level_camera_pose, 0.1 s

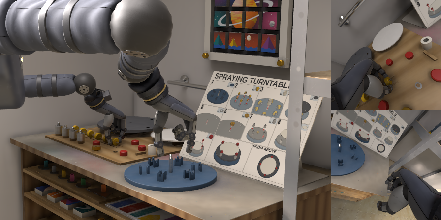R 26 309 1172, 0 100 0, 90 0 44, 36, tips 15 12 124, 15 81 125, 6 44 74, -10 40 66, -21 39 60. L -165 433 1750, 0 100 0, -77 0 -64, 11, tips 15 -29 125, 15 -67 126, 6 -43 74, -10 -40 66, -21 -39 60. Base. Camera 461, 0 18 98, 100 -1 0
R506577543500600500590500544036t500500500i500500500m500500500r500500500l500500500 L459608688500600500423500436011t500500500i500500500m500500500r500500500l500500500 B500500500

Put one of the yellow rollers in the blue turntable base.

Rm500500499 L459608688500600500423500436000t501488497i502511497m500500497r500500497l501500497
